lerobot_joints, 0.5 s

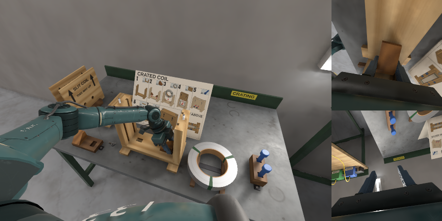R joints 62 86 -59 135 55 -65 56, 450 -328 386, 71 0 -70, 1 100 1, 60. L joints 57 34 -87 70 92 -54 -63, 494 138 64, -1 -41 -91, 100 -2 0, 43. Torso joints 487. Base. Head 19 43. Camera 107 27 679, 69 24 -69, 33 -94 0
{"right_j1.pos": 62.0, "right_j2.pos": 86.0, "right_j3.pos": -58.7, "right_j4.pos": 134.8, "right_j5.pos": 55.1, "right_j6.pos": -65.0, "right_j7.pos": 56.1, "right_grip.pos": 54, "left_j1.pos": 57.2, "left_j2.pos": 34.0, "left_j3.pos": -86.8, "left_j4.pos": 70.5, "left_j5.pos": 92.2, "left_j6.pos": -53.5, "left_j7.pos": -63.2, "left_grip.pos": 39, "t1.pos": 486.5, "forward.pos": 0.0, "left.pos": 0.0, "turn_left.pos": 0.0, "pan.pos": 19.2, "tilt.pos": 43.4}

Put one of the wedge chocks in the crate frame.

{"right_j1.pos": 62.0, "right_j2.pos": 86.0, "right_j3.pos": -58.7, "right_j4.pos": 134.8, "right_j5.pos": 55.1, "right_j6.pos": -65.0, "right_j7.pos": 56.1, "right_grip.pos": 54, "left_j1.pos": 57.0, "left_j2.pos": 33.9, "left_j3.pos": -86.7, "left_j4.pos": 70.2, "left_j5.pos": 92.2, "left_j6.pos": -53.5, "left_j7.pos": -63.4, "left_grip.pos": 57, "t1.pos": 486.4, "forward.pos": 0.0, "left.pos": -0.1, "turn_left.pos": 0.0, "pan.pos": 19.2, "tilt.pos": 43.4}
